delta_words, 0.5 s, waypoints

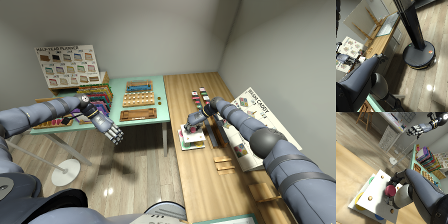R 152 677 427, 0 100 -1, -99 -1 -16, 34, tips 15 22 124, 24 71 126, 6 71 125, -10 40 66, -21 39 60. L -324 630 357, 0 100 0, -83 0 56, 96, tips 15 34 108, 21 -127 110, 4 -128 111, -12 -128 107, -30 -123 86. Base. Head 12 50. Camera 799, 0 77 64, 100 0 0

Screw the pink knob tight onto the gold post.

R right 2 up 1 near 1 tipaway 0 close 5t500501500i500493500m500496500r500500500l500500500 L right 1 up 1 near 1 tipaway 0t500500501i500499500m500500500r500499500l501500500 B500500500
